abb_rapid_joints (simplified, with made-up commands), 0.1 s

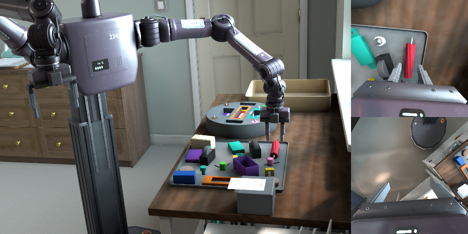R joints -9 134 22 119 -72 41 138, 399 -314 400, 0 0 -100, 0 100 0, 110. L joints 89 64 -122 68 -59 12 45, 469 519 72, -1 0 -100, 79 62 -1, 43. Torso joints 759. Base. Camera 1628 -737 778, -78 53 -33, 58 81 -9
T_ROB_R: MoveAbsJ [-9.2,134.0,22.0,118.7,-72.4,41.1,137.8], v10, fine, tool0;
T_ROB_R: g_MoveTo 110.0;
T_ROB_L: MoveAbsJ [89.2,64.0,-122.2,68.1,-59.0,11.6,45.4], v10, fine, tool0;
T_ROB_L: g_MoveTo 43.0;
Set_torso [758.9];
Set_base [0.0,0.0,0.0];

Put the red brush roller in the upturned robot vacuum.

T_ROB_R: MoveAbsJ [-9.2,133.9,22.0,118.7,-72.5,41.1,137.8], v10, fine, tool0;
T_ROB_L: MoveAbsJ [87.4,63.2,-122.2,67.0,-57.3,11.8,45.5], v100, fine, tool0;
